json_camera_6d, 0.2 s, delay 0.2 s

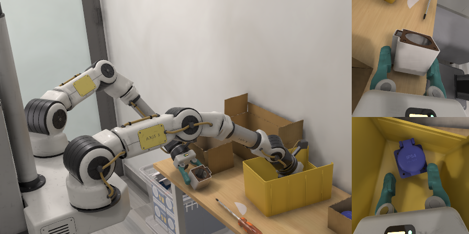R 391 203 1737, 55 57 61, 71 7 -70, 58. L 71 199 1854, 53 71 -45, -82 30 -49, 65. Camera 939, -8 -92 -39
{"right": {"position": [0.391, 0.203, 1.737], "rotation": [0.443, -0.818, 0.366, 0.706, 0.066, -0.705], "gripper": 0.058}, "left": {"position": [0.071, 0.199, 1.854], "rotation": [0.218, -0.635, -0.741, -0.817, 0.296, -0.494], "gripper": 0.065}}

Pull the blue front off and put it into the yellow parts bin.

{"right": {"position": [0.384, 0.192, 1.728], "rotation": [0.441, -0.820, 0.363, 0.706, 0.068, -0.705], "gripper": 0.058}, "left": {"position": [0.071, 0.200, 1.854], "rotation": [0.221, -0.632, -0.743, -0.817, 0.296, -0.495], "gripper": 0.055}}
